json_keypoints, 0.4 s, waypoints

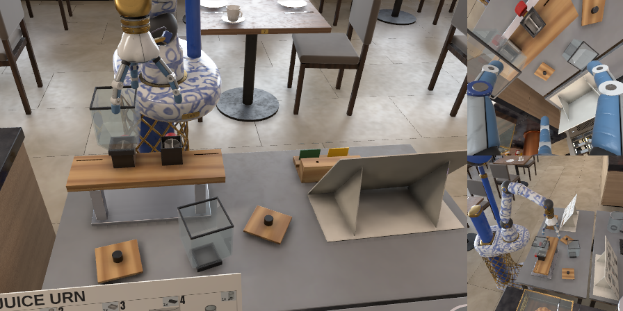R 461 -149 409, 11 -3 -99, 99 3 11, 142, tips 0 -80 147, 69 40 146, -69 40 146. Base. Camera 1294 -304 891, -71 33 -62, 40 92 3
{"arm": {"points": [448.2, -145.8, 528.6, 380.7, -151.4, 400.7, 541.8, -147.3, 418.1], "thumb": [0.0, -80.0, 146.8], "index": [69.3, 40.4, 146.4], "middle": [-69.4, 39.6, 146.3]}, "base": [0.0, 0.0, 0.000]}

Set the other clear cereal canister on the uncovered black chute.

{"arm": {"points": [572.5, -99.5, 421.8, 502.4, -127.1, 298.3, 654.6, -73.4, 305.5], "thumb": [0.0, -79.9, 146.8], "index": [69.2, 40.4, 146.4], "middle": [-69.3, 39.5, 146.4]}, "base": [0.0, -0.1, 0.000]}
